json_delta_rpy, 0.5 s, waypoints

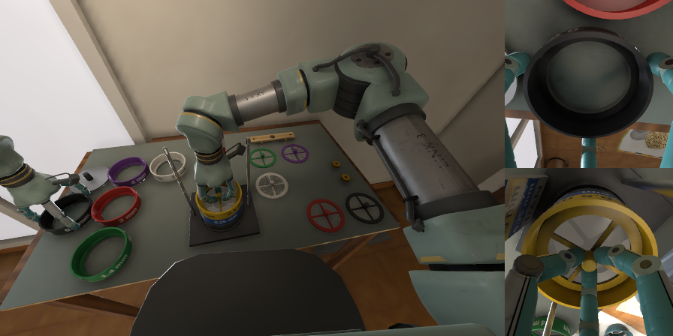R 404 74 110, 0 0 -100, -98 -19 0, 11, tips 0 -13 146, 12 7 146, -11 7 146. L 416 534 47, 0 0 -100, -69 -72 0, 123, tips 0 69 147, 60 -35 147, -60 -35 147. Base. Head -3 47. Camera 105 -1 537, 68 -4 -73, -6 -100 0

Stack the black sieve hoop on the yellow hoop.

{"right": {"position": {"x": 0.1, "y": -0.9, "z": 2.3}, "rotation": {"roll": -0.1, "pitch": 0.0, "yaw": 0.0}, "grip": 0.22, "thumb": {"thumb_x": 0.0, "thumb_y": -10.5, "thumb_z": 0.6}, "index": {"index_x": 8.6, "index_y": 4.9, "index_z": 0.6}, "middle": {"middle_x": -10.5, "middle_y": 5.9, "middle_z": 0.5}}, "left": {"position": {"x": 0.2, "y": 0.1, "z": -0.1}, "grip": 0.73, "thumb": {"thumb_x": 0.0, "thumb_y": -23.0, "thumb_z": 2.0}, "index": {"index_x": -35.1, "index_y": 19.5, "index_z": -1.2}, "middle": {"middle_x": 32.4, "middle_y": 18.6, "middle_z": -0.5}}}
